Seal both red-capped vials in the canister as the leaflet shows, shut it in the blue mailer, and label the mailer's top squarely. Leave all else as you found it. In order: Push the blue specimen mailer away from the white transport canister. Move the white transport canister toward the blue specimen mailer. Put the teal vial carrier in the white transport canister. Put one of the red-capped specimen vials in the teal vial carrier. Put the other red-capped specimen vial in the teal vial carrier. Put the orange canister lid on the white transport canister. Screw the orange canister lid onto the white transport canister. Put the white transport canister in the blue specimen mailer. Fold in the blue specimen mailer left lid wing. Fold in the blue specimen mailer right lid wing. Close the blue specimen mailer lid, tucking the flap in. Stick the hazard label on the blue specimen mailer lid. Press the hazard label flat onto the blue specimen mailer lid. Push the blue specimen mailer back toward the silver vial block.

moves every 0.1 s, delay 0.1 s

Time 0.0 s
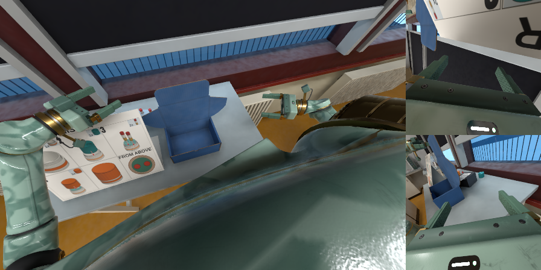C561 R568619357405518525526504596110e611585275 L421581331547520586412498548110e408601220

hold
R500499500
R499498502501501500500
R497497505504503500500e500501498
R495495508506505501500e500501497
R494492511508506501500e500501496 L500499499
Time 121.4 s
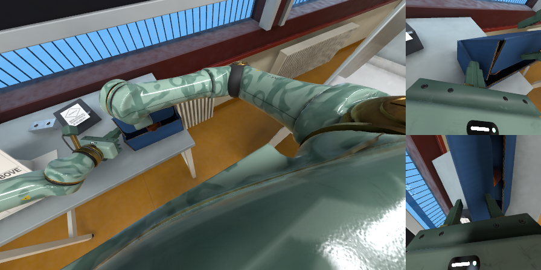C561 R445597327470579553540561431052e525565331 L421610318509545589599500490000e373545226

R501513500
R501514500
R501512498500500500495
R502511497500500500490
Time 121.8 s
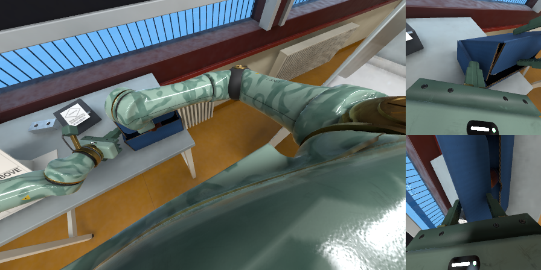C561 R446601327470579554539562432058e526568330 L421610318509545589599500490000e373545226

R502509497
R503509496
hold
R501503499499500499497
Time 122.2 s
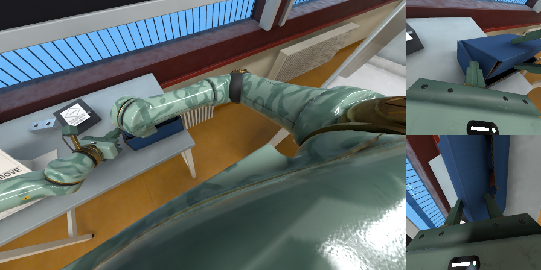C561 R447604325469578554539562432050e526570329 L421610318509545589599500489000e373545226

hold
hold
R503502492496502498521 L501503499
R506505485493505497535 L500495499
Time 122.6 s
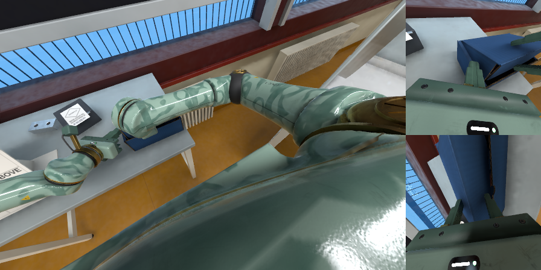C561 R447605325470579554539562432049e526570329 L421610318509545589599500489000e373545226

R507512483495504497500 L495480496
R506518486 L489468494500500501510
R505522489 L486477497500499507507e496485488
R504522494 L484492503500498514500e500495500
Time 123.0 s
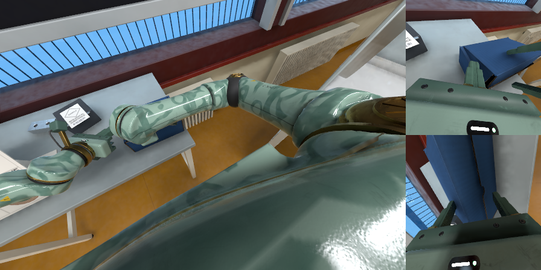C561 R450609319475583551538556427085e525573327 L419603316509547588599500489010e372539222

R502519498499500500500 L484500506500497518505e502502507
R501516499 L484501505501497518510e502505506
R501513499 L484501504500496518500e502503508
R501511500 L483501505499496518505
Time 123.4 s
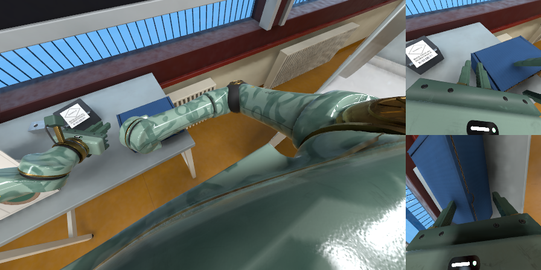C561 R450617317475583550538556426084e526577325 L412601318495547588597523493014e372539222

L484501505498497518500e503502510
R501505500 L484500505498497517505e504506509
L484501505497496517500e503505509
L484501505496496517504e504501512
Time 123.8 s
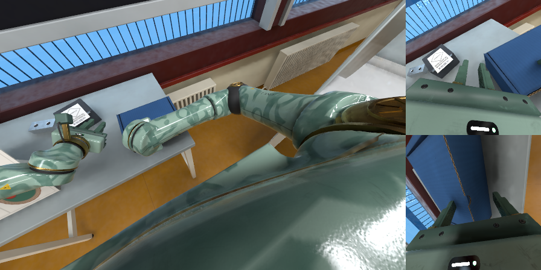C561 R450619317474582551537557427086e527578325 L405601320479545587588548496024e373540227

L484500505496496517500e505498514
L483500505496496517505e506498515
L483501504495496517500
L484501504494496517505
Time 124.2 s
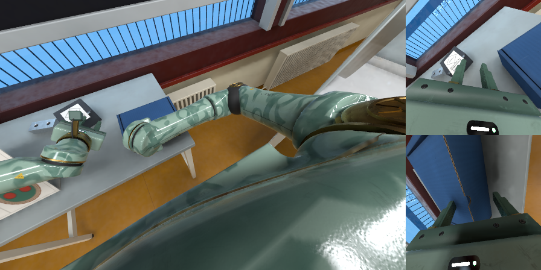C561 R450620317474582551537558427086e527578325 L398602322463543582573568498033e375540232

L485500504494496517500
L484500504494496516500
L484500504493495516500
L484500504492495516500
